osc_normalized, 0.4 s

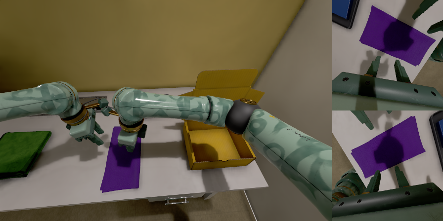R 421 96 109, 3 17 -98, 98 -22 -1, 40. L 458 221 110, 2 -15 -99, -98 -20 1, 40. Base. Head -5 48. Camera 176 -7 548, 67 -6 -74, -9 -100 0

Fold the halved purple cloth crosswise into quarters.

[0.095, 0.024, -0.006, 0.000, -0.002, 0.263, 0.27, -0.095, 0.027, 0.003, -0.035, -0.004, -0.265, 0.27, 0.000, 0.000, 0.000, 0.000, 0.000]
